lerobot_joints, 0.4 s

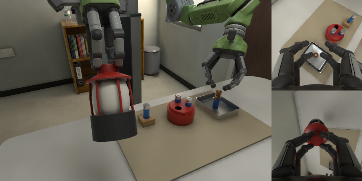R joints 6 7 35 86 37 -117 -144, 637 -263 238, 53 -10 -85, -85 3 -53, 10, tips 20 -12 144, 18 14 145, -18 14 145, -18 -16 145. L joints 1 7 23 74 61 -97 65, 612 79 104, 36 -50 -79, -82 -57 0, 41, tips 18 28 147, 18 -28 146, -18 -17 145, -18 17 145. Torso joints 756. Base. Camera 966 -344 372, -80 34 -50, 40 92 -2
{"right_j1.pos": 5.6, "right_j2.pos": 7.1, "right_j3.pos": 34.8, "right_j4.pos": 85.8, "right_j5.pos": 36.8, "right_j6.pos": -117.2, "right_j7.pos": -144.0, "right_grip.pos": 8, "right_thumb_x.pos": 20.2, "right_thumb_y.pos": -12.0, "right_thumb_z.pos": 143.9, "right_index_x.pos": 18.4, "right_index_y.pos": 14.4, "right_index_z.pos": 144.5, "right_middle_x.pos": -18.4, "right_middle_y.pos": 14.3, "right_middle_z.pos": 144.9, "right_ring_x.pos": -18.4, "right_ring_y.pos": -16.2, "right_ring_z.pos": 145.2, "left_j1.pos": 1.1, "left_j2.pos": 7.1, "left_j3.pos": 22.6, "left_j4.pos": 73.9, "left_j5.pos": 60.8, "left_j6.pos": -97.4, "left_j7.pos": 64.6, "left_grip.pos": 32, "left_thumb_x.pos": 18.4, "left_thumb_y.pos": 28.4, "left_thumb_z.pos": 146.6, "left_index_x.pos": 18.4, "left_index_y.pos": -28.5, "left_index_z.pos": 146.5, "left_middle_x.pos": -18.4, "left_middle_y.pos": -17.3, "left_middle_z.pos": 145.5, "left_ring_x.pos": -18.4, "left_ring_y.pos": 17.5, "left_ring_z.pos": 145.5, "t1.pos": 756.2, "forward.pos": 0.0, "left.pos": 0.0, "turn_left.pos": 0.0}

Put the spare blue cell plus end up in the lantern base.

{"right_j1.pos": 5.6, "right_j2.pos": 7.0, "right_j3.pos": 34.8, "right_j4.pos": 85.8, "right_j5.pos": 36.7, "right_j6.pos": -117.1, "right_j7.pos": -144.0, "right_grip.pos": 0, "right_thumb_x.pos": 18.2, "right_thumb_y.pos": 7.7, "right_thumb_z.pos": 133.5, "right_index_x.pos": 18.4, "right_index_y.pos": -18.6, "right_index_z.pos": 124.5, "right_middle_x.pos": -18.4, "right_middle_y.pos": -18.7, "right_middle_z.pos": 124.7, "right_ring_x.pos": -18.4, "right_ring_y.pos": 19.6, "right_ring_z.pos": 124.2, "left_j1.pos": -8.1, "left_j2.pos": 5.3, "left_j3.pos": 25.3, "left_j4.pos": 75.9, "left_j5.pos": 56.3, "left_j6.pos": -95.5, "left_j7.pos": 72.8, "left_grip.pos": 31, "left_thumb_x.pos": 18.4, "left_thumb_y.pos": 27.7, "left_thumb_z.pos": 146.6, "left_index_x.pos": 18.4, "left_index_y.pos": -27.8, "left_index_z.pos": 147.0, "left_middle_x.pos": -18.4, "left_middle_y.pos": -26.3, "left_middle_z.pos": 146.5, "left_ring_x.pos": -18.4, "left_ring_y.pos": 26.5, "left_ring_z.pos": 146.5, "t1.pos": 756.2, "forward.pos": 0.1, "left.pos": -0.1, "turn_left.pos": 0.0}
